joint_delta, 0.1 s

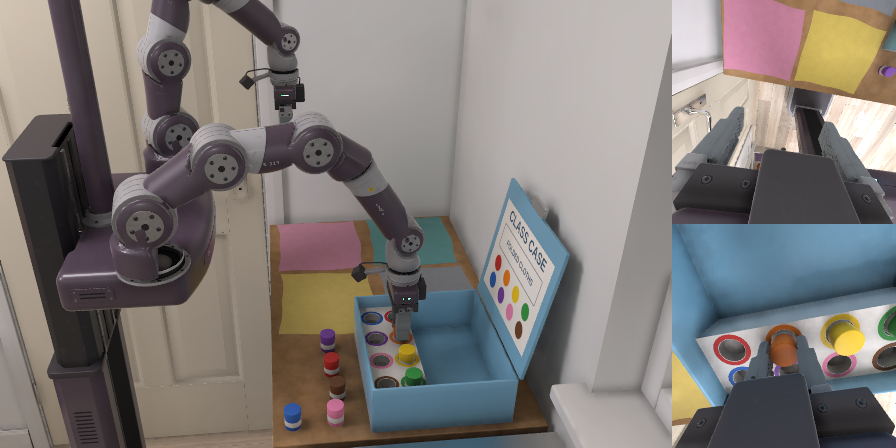R joints -9 57 18 73 0 33 9, 526 -119 103, 0 -1 -100, 1 -100 1, 32. L joints 25 2 3 127 0 48 -25, 313 307 376, 0 0 -100, 0 -100 0, 94. Torso joints 878. Base. Camera 301 -1269 1009, 7 87 -49, 100 -9 -1

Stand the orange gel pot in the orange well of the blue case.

R499501499499500501501512 B500500500
